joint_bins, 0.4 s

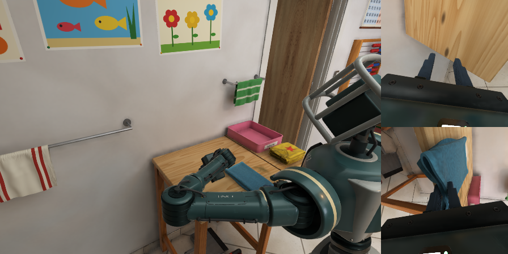R joints 39 33 -105 131 -35 -105 7, 340 -94 18, 91 -3 -41, 41 -1 91, 15. L joints 87 60 -93 130 47 -75 -14, 473 208 150, 64 -1 -77, -77 2 -64, 40. Torso joints 412. Base. Camera -149 696 762, 75 -50 -43, -55 -84 1

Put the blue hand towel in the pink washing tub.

129 128 129 128 130 128 127 11 128 128 128 128 128 128 128 93 128 128 128 128
